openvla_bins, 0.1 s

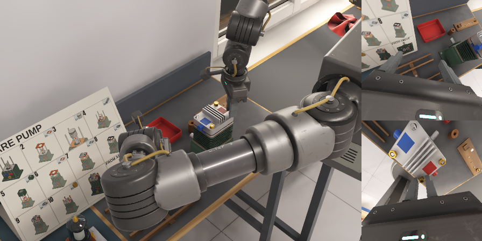R 153 -31 1389, 0 74 68, -20 -66 72, 19. L -95 84 1290, -10 11 99, 99 -10 11, 94. Camera 1128, 0 -74 -67

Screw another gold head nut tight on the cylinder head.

128 128 128 127 96 99 45 128 128 128 128 128 128 218
